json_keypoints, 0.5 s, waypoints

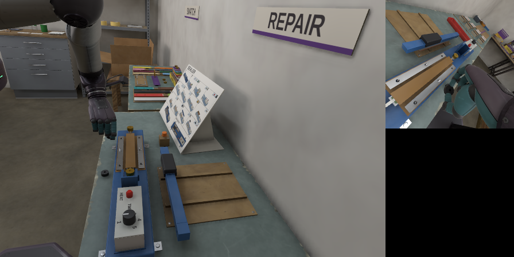R 417 105 104, 0 0 -100, 33 -94 0, 10, tips 17 29 107, 18 62 108, 7 45 63, -10 43 56, -22 42 50. Base. Camera 497 -621 511, 25 86 -45, 97 -24 8
{"arm": {"points": [417.2, 105.0, 223.6, 412.1, 119.1, 103.6, 422.0, 90.8, 103.6], "thumb": [17.3, 28.9, 107.2], "index": [17.7, 62.5, 108.4], "middle": [6.7, 45.1, 62.6], "ring": [-9.9, 42.7, 55.7], "little": [-21.9, 42.0, 50.5]}, "base": [0.0, 0.0, 0.000]}

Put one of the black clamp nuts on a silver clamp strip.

{"arm": {"points": [475.8, 91.3, 228.6, 465.4, 91.9, 108.7, 485.3, 89.5, 108.6], "thumb": [17.3, 34.5, 104.5], "index": [18.9, 54.5, 104.8], "middle": [6.8, 45.2, 62.6], "ring": [-10.0, 42.9, 55.6], "little": [-21.2, 41.1, 50.9]}, "base": [0.0, -0.1, 0.000]}
